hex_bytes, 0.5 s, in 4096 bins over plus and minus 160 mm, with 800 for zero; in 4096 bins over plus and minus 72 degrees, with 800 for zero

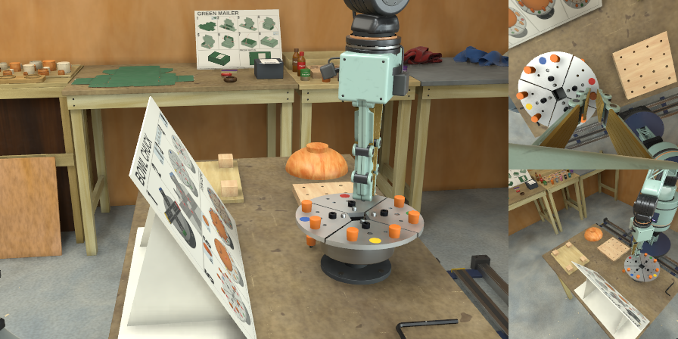R 195 388 1000, 0 100 0, 40 0 92, 16. Base. Camera 507, 0 34 94, 100 1 0

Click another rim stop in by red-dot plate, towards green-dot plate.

8028027EE805800800D2D800800800
